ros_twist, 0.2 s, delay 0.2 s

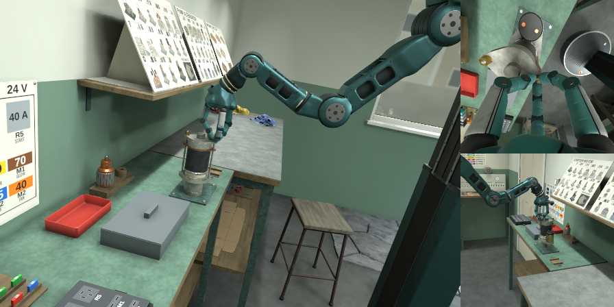R 612 56 212, 0 0 -100, -100 10 0, 7, tips 0 -11 152, 11 6 152, -10 6 152. Base. Camera 438 954 462, 12 -94 -31, -97 -18 18

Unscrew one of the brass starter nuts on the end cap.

twist: {linear: {x: 0.000, y: -0.002, z: 0.013}, angular: {x: 0.00, y: 0.00, z: -0.53}}
gripper: {position: 0.010}
thumb: {thumb_x: 0.000, thumb_y: -0.005, thumb_z: 0.001}
index: {index_x: 0.008, index_y: 0.007, index_z: -0.002}
middle: {middle_x: -0.006, middle_y: 0.001, middle_z: -0.004}
cmd_vel: {linear: {x: 0.000, y: 0.000}, angular: {z: 0.00}}
